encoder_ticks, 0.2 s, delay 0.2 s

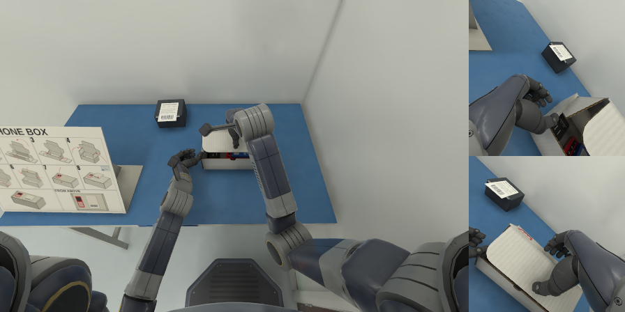R joints -34 31 7 100 -14 -86 11, 523 5 967, 13 4 -99, 97 20 13, 64, tips 15 6 125, 21 85 125, 4 85 125, -12 85 122, -27 88 110. L joints -3 -12 -10 105 -35 -33 124, 510 141 877, 78 -52 -35, -47 -85 22, 23, tips 19 -27 124, 21 -65 125, 4 -65 125, -12 -66 122, -28 -68 109. Torso joints 594. Base. Head 0 55. Camera 103 1 1445, 57 0 -82, 0 -100 0
1661,2401,2126,3181,1894,1066,2169,64,15,6,125,21,85,125,4,85,125,-12,85,122,-27,88,110,2009,1909,1933,3245,1650,1669,3464,23,19,-27,124,21,-65,125,4,-65,125,-12,-66,122,-28,-68,109,594,0,0,2048,2048,2673

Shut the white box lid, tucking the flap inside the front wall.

1651,2202,2117,3235,1859,1390,2251,57,15,9,125,21,81,125,4,81,125,-12,80,122,-27,82,110,2009,1913,1931,3238,1646,1664,3466,21,11,-29,124,21,-66,125,4,-65,125,-12,-66,122,-28,-68,109,594,0,0,2048,2047,2673
